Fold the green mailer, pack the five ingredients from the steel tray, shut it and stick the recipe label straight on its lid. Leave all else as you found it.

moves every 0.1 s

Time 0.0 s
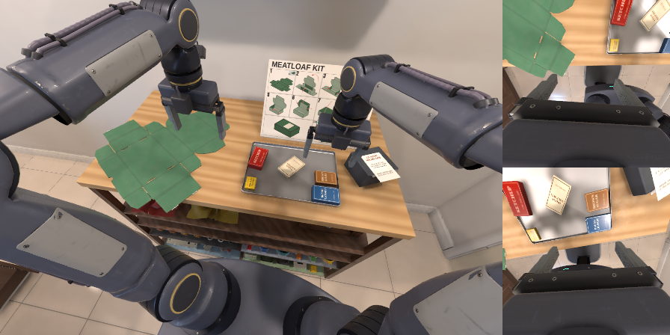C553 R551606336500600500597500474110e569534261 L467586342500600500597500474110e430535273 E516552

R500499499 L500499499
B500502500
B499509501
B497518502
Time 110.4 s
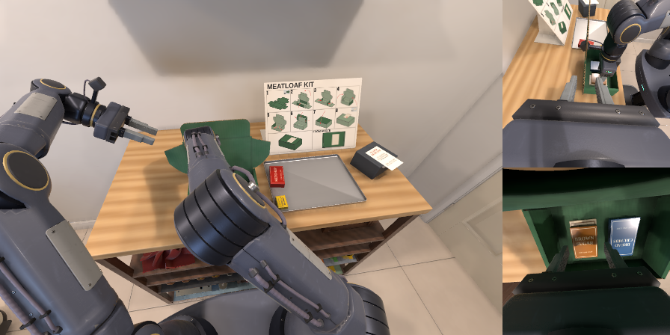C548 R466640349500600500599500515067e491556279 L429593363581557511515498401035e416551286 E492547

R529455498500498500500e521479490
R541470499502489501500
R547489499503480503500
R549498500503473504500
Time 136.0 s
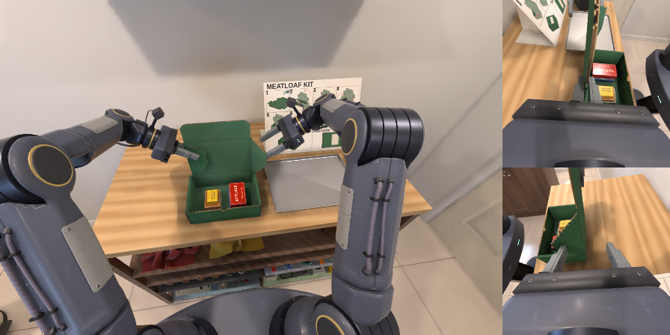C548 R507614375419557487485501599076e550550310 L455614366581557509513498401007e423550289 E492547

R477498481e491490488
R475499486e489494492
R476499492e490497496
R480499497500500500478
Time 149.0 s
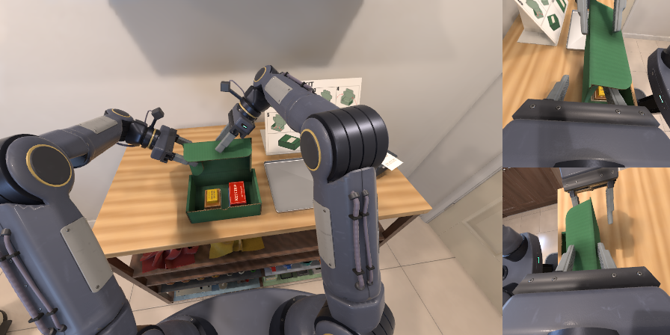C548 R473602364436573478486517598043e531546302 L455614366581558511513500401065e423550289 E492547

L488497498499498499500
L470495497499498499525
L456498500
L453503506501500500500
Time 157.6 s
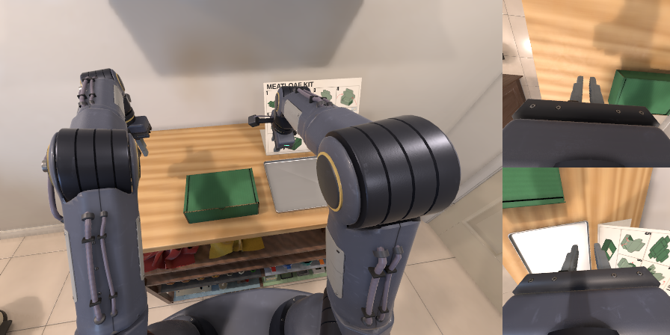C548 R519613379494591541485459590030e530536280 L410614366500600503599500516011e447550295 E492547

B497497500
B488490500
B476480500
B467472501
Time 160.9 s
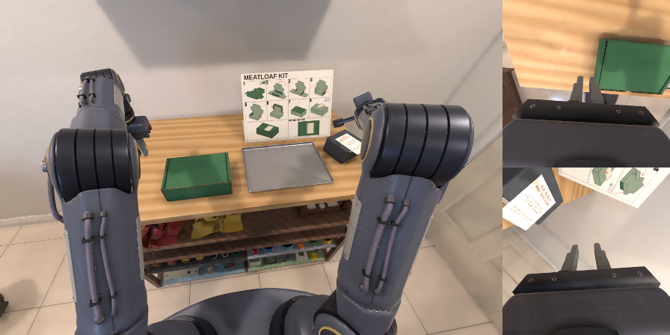C548 R603596410538539584453431554030e550541296 L409614366500600503599500516011e446550295 E492547

R549495493504486485500e523508510
R541505487501482488500e526509509
R530514485499481493500e528509508
R514521489498482500500e528510508
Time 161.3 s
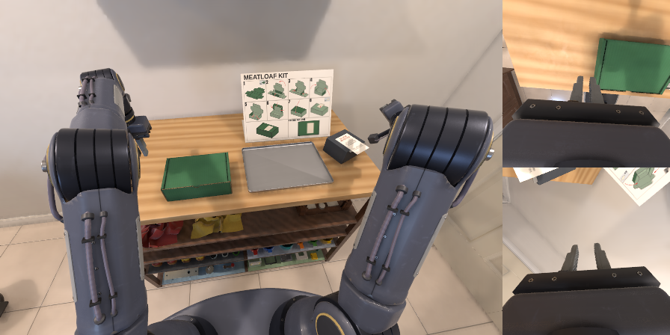C548 R621598407522532592430439538030e561544300 L409614366500600503599500516011e446550295 E492547

R500524495498484508500e527512509
R492524500499486514500e527514508
R490522501500488517500e528515506
R490519498500488518500e529515504
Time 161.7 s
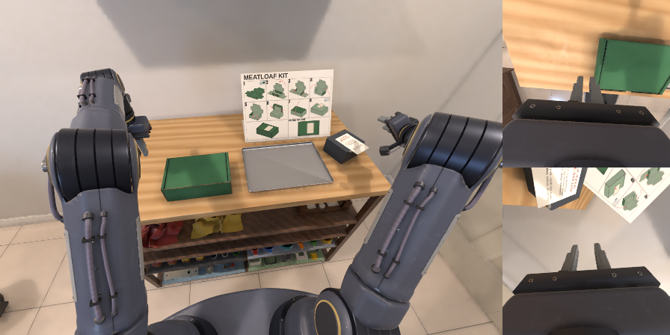C548 R619609406496535594436427524030e573550303 L409614366500600503599500516011e446550295 E492547

R492515494499489518500e529514502
R494512491499489518500e528514499
R496508488500490517500e527514497
R499506485499491516500e526513495
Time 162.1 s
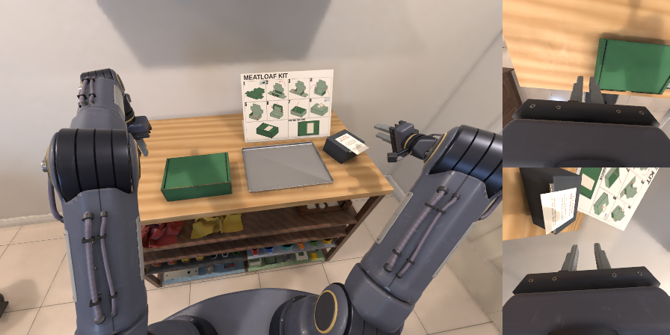C548 R617615403472531591455412516030e585556302 L409614366500600503599500516011e446550295 E492547

R500503484499492515500e524512493
R501501482499493514500e523512492
R503499481499493512500e520511491
R503498481499494511500e519510491
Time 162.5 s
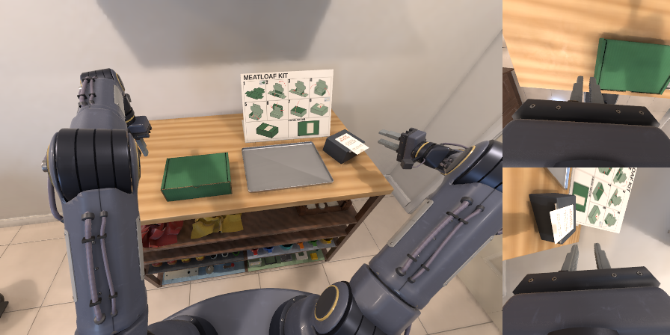C548 R618616396456526586473405514030e595560299 L409614366499600503599500516011e446550295 E492547

R504497482499495510500e517509491
R504496483500495509500e515508491
R504496484500495507500e513507492
R504496486499496506500e510506493
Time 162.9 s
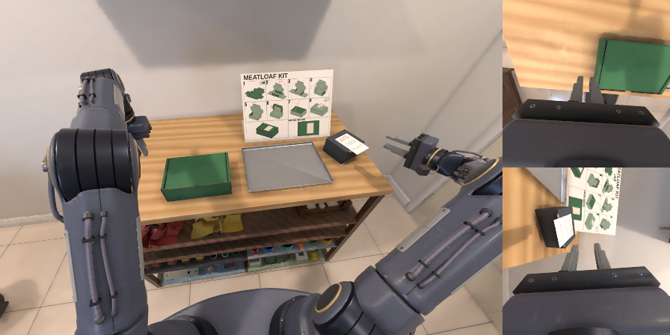C548 R620615388446520582485402514030e602564294 L409614366499600503599500516011e446550295 E492547

R503496489499498505500e507504494
R501497491500498503500e505503496
R500497494e503502498
R500498497500500501500
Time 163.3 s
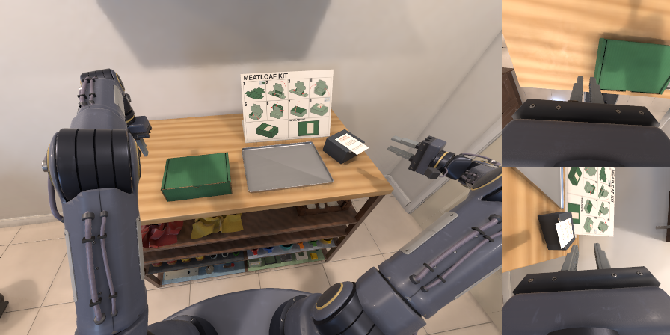C548 R621614385443518580489402514030e604565292 L409614366499600503599500516011e446550295 E492547

hold
R499499499
hold
hold
R496517504
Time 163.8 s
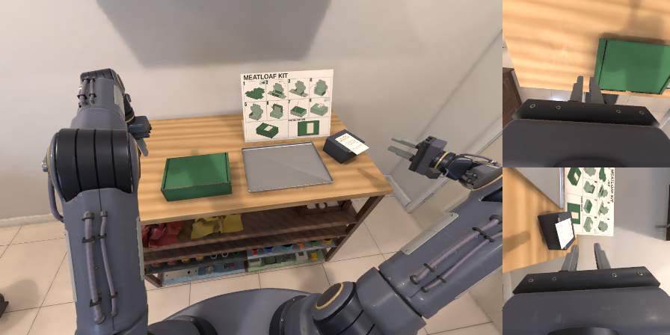C548 R621615385443517580490402514030e604565292 L409614366499600503599500516011e446550295 E492547

R493536510
R491542515
R489538518
R484528523
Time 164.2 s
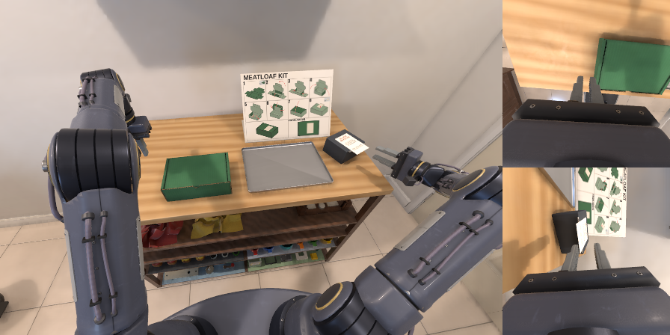C548 R617633392443517580490402514030e607574299 L409614366499600503599500516011e446550295 E492547

R480519527
R482510524
R487505516
R493501507
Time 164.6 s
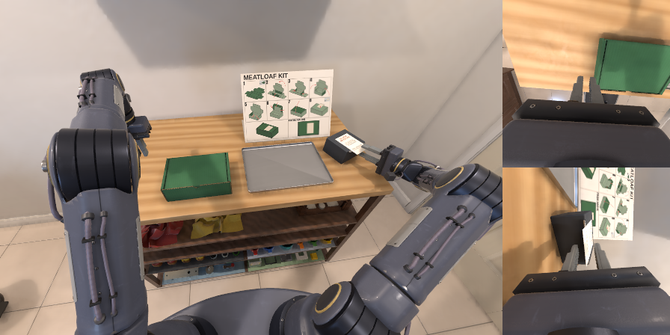C548 R610637402443517580490402514030e606579305 L409614366499600503599500516011e446550295 E492547

hold
hold
R500499499500500500470
hold
hold
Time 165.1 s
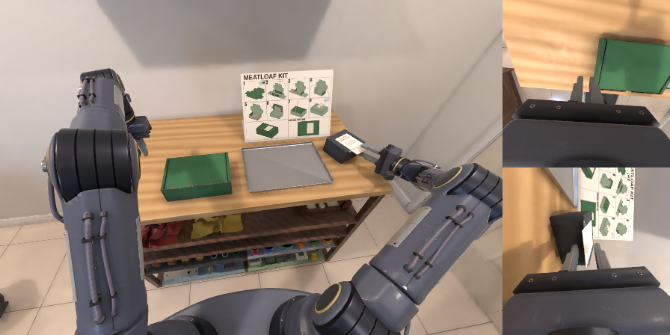C548 R610637402443517580490402514030e605579305 L409614366499600503599500516011e446550295 E492547

hold
hold
hold
R499502499500500499500
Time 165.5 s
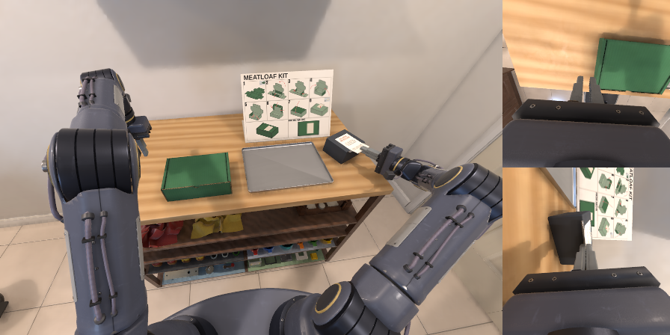C548 R610637402443517580491401514000e606579305 L409614366499600503599500516011e446550295 E492547

hold
hold
hold
hold
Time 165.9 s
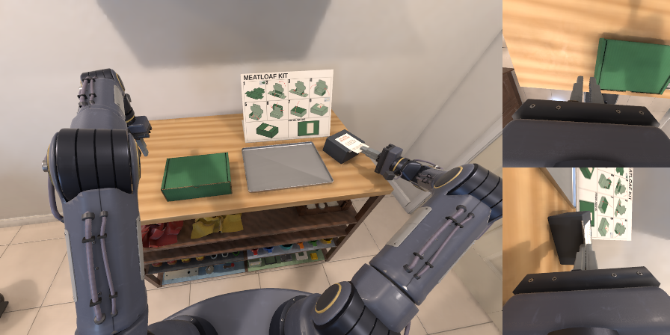C548 R610637402443516580491401513000e606579305 L409614366499600503599500516011e446550296 E492547

hold
L499500498
hold
L499499499
hold
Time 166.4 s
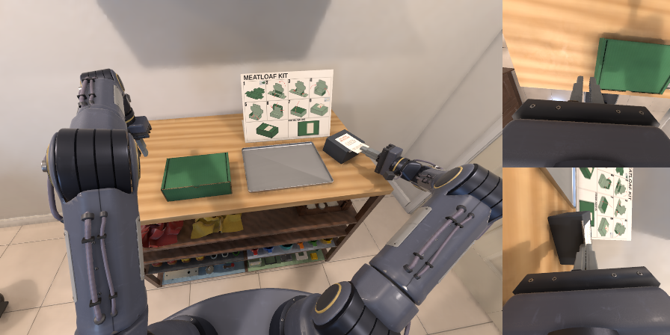C547 R610637402443516580491401513000e606579305 L409614366499600503599500516011e446550295 E492547

hold
R503499493
R507495487
R513488478
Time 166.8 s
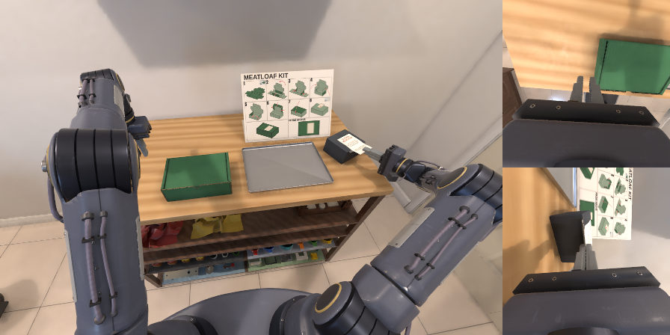C548 R612635399443517580490401514000e606578304 L409614366499600502599500516011e446550295 E492547

R514481475
R512476477
R509473481
R509470484
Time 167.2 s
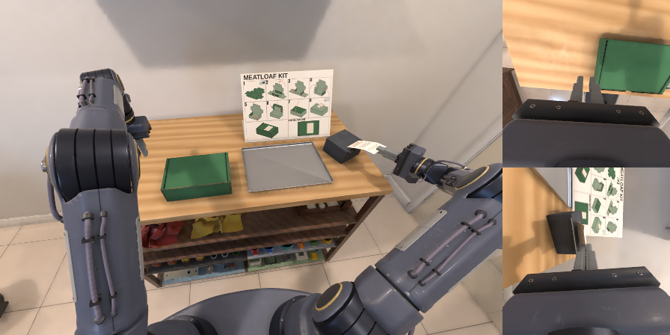C548 R618625390443517580490402514000e606571298 L409614366499600503599500516011e446550295 E492547

R508470486
R504481492
R500493497
hold
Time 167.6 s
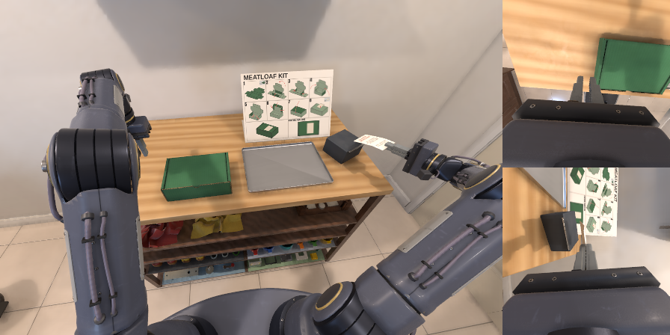C548 R620619387443518580490402514000e604567295 L409614366499600503599500516011e446550295 E492547

hold
hold
hold
hold
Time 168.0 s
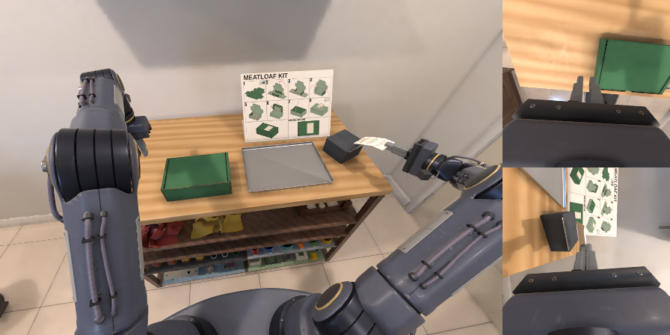C548 R620619388443517580490402514000e604567295 L409614366499600503599500516011e446550295 E492547

R498498499
hold
hold
hold
R477499496500502500500 L502500500
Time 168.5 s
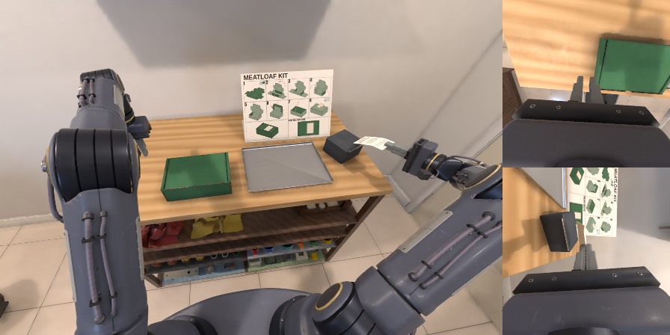C548 R619619388443517580490402514000e604567295 L409614366499600503599500516011e446550295 E492547

R454498493500503500500e484473485 L505500502
R446497492500503500500 L506500503
R447498491500503500500 L507499503
R446498492500504500500 L508499503
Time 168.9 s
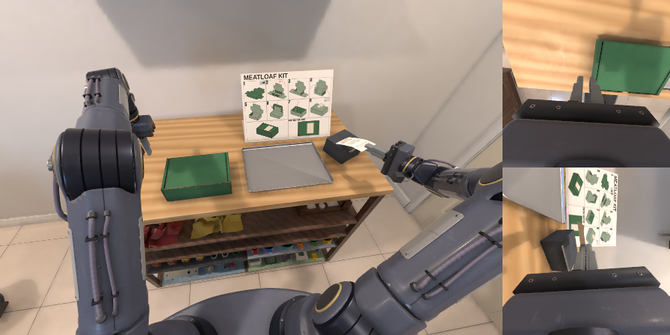C548 R598618385447517583491401514000e596555288 L412614368499600503599500516011e447551296 E492547

R448499492500504499500 L506500502
R447498492500503500500 L507500502
R447498492500503500500 L507499502
R446498492500503500500 L507499503
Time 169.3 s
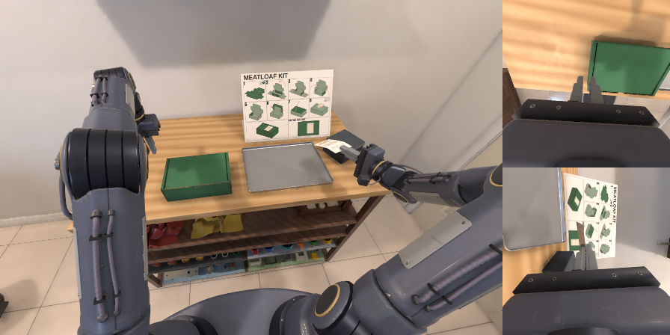C548 R575618381452517586491401515000e589547283 L416614369499600503599500516011e449551297 E492547

R447498492500503500500 L506499503
R447498493500503500500 L507500502
R447498492500504500500 L507500502
R448499492500504500500 L507500503
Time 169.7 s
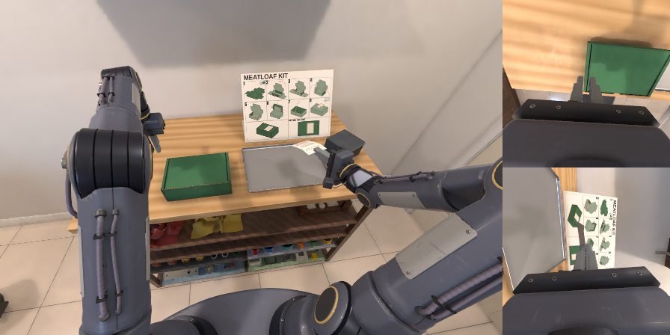C548 R552618378457517589492401515000e584544281 L419614371499600503599500516011e450552297 E492547

R447499492500503500500 L507499503
R448498492500503500500 L507499503
R448498492500504500500 L507499502
R446499492500504500500 L507500502
